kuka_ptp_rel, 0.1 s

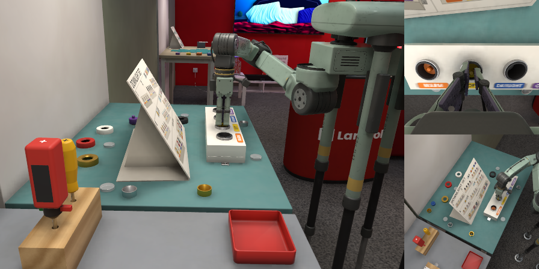R joints 70 105 -64 134 119 -97 70, 528 11 85, 0 0 -100, 0 -100 0, 10. Torso joints 605. Base. Camera 607 1075 413, -1 -94 -34, -100 0 3

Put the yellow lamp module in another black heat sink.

GRIP(24.6)
